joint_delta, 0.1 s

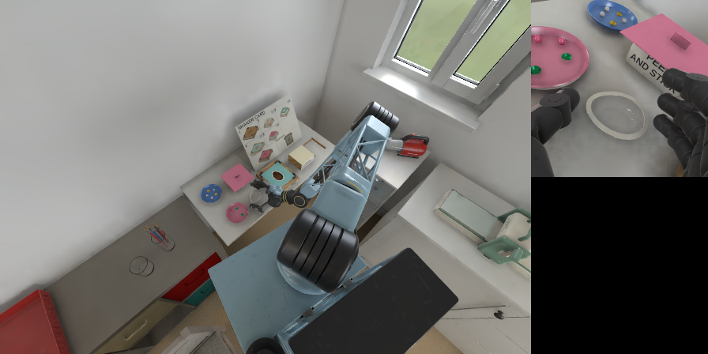R joints 64 91 17 113 -84 -43 45, 530 -90 41, 67 58 -46, 73 -64 26, 90, tips 0 -58 176, 30 55 178, 0 55 178, -30 55 178. Torso joints 815. Camera 0 166 1133, 46 -28 -84, -52 -85 0

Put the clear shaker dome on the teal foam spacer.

R500500500500500500500483t500510500i500490500m500490500r500490500
